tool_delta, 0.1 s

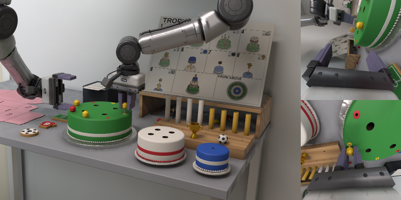R -60 349 1215, -1 100 10, -92 -5 39, 17. L -261 354 1350, 92 0 -39, 0 100 0, 94. Base. Camera 465, 1 26 96, 100 -4 0

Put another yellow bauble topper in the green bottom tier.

R501500510500500500498 L500500500 B500500500
